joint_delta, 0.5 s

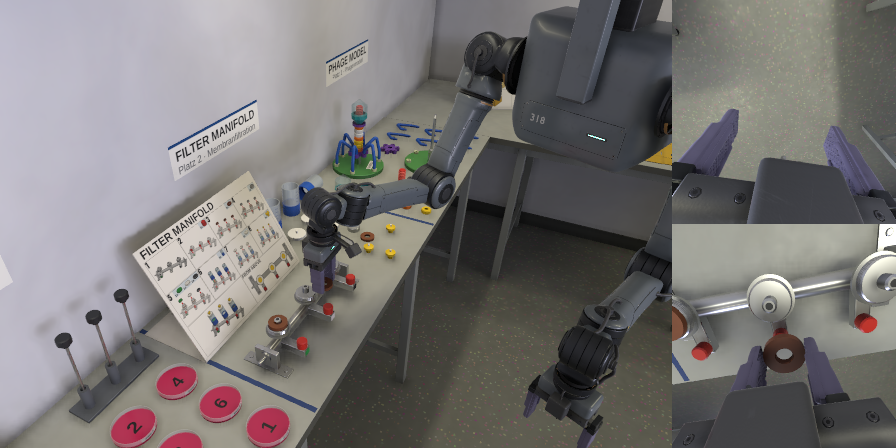R joints 23 2 2 84 3 -107 63, 552 -272 131, -1 0 -100, -92 -38 1, 43. L joints 1 1 2 100 6 -102 -8, 438 275 61, 0 0 -100, 0 -100 0, 94. Torso joints 524. Base. Camera 1116 437 904, -54 -63 -56, -76 65 0

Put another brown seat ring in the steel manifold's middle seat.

R544520538431491528465489 L500500501500500500500500 B500500500
